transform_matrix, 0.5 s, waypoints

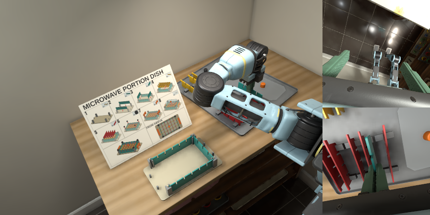R -109 -573 93, 0 -1 -100, -100 5 0, 3. L 386 193 248, 0 0 -100, 0 -100 0, 110. Base. Camera 695 -97 905, -39 -60 -70, -76 64 -13
right matrix: -0.046 -0.999 0.001 -0.109 -0.999 0.046 -0.005 -0.573 0.005 -0.001 -1.000 0.093; gripper: 0.003
left matrix: 1.000 0.000 0.000 0.386 0.000 -1.000 -0.001 0.193 0.000 0.001 -1.000 0.248; gripper: 0.110
base: 0.000 0.000 0.000

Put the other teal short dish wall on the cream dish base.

right matrix: -0.072 -0.997 0.001 0.029 -0.997 0.072 -0.003 -0.570 0.003 -0.001 -1.000 0.124; gripper: 0.001
left matrix: 1.000 0.000 -0.001 0.387 0.000 -1.000 -0.002 0.193 -0.001 0.002 -1.000 0.247
